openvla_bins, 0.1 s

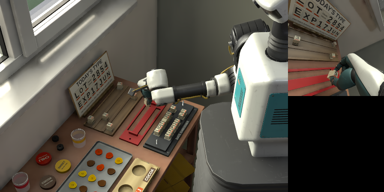R 14 15 1763, 13 68 72, -45 -60 66, 6, tips 15 31 124, 15 61 125, 7 44 66, -10 41 58, -21 41 53. Base. Camera 1275, -1 -74 -67

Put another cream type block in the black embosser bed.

143 129 126 128 112 114 0 128 128 128 128 128 128 128 128 127 127 129 127 128 128 128 128 128 128
